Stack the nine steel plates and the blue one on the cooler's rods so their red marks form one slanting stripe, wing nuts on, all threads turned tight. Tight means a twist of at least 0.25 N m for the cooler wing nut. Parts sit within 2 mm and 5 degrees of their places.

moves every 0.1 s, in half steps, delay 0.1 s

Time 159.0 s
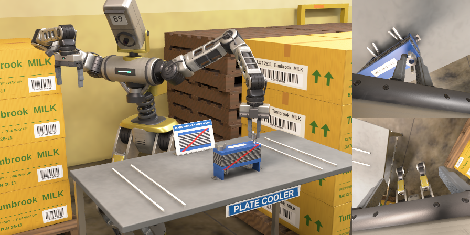C514 R388584718500600500415500552110e346541776 L573631673500600500597500477020e558543736

L500512500500476500500
L502510499500480500500
L500508500500488500500
L500506500500504500500
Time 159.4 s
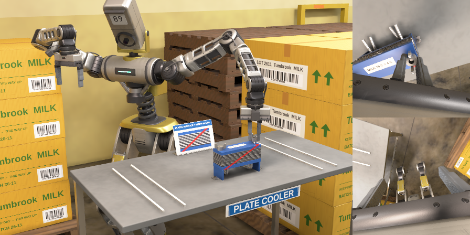C514 R388584718500600500415500552110e346541776 L573633673500600500600500491020e558543735

L500504500500546500500
L500502500500588500500
L500502500500606500500
L500502500500608500500
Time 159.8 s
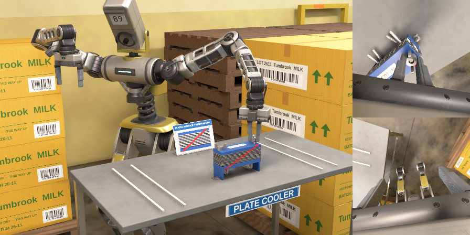C514 R388584718500600500415500552110e346541776 L573633673500600500580500440020e560546737

L500502500500608500500
L500502500500608500500
L500502500500608500500
L500502500500610500500
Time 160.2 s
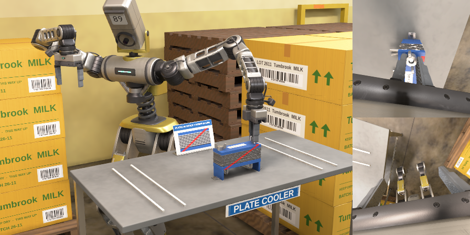C514 R388584718500600500415500552110e346541776 L573633674500600500511500401020e562551739

L500502500500610500500
L500502500500608500500
L500502500500608500500
L500502500500610500500
